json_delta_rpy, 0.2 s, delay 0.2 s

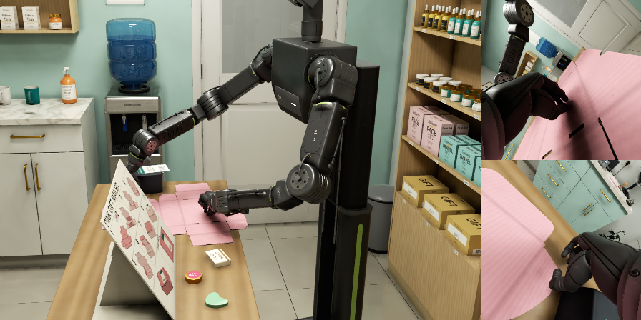R 605 -266 26, -15 1 -99, 98 -11 -15, 15, tips 14 20 90, 14 59 91, 5 37 63, -8 33 56, -18 33 50. L 369 -56 14, 19 -48 -86, 9 88 -47, 0, tips 11 -37 102, 19 -49 105, 5 -49 105, -9 -34 56, -18 -33 50. Base. Camera 802 1561 768, -30 -90 -32, -95 32 1

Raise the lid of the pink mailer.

{"left": {"position": {"x": -0.4, "y": 1.3, "z": -3.3}, "rotation": {"roll": 0.2, "pitch": -0.2, "yaw": 0.0}, "grip": 0.21, "thumb": {"thumb_x": 0.9, "thumb_y": 3.5, "thumb_z": 0.2}}}
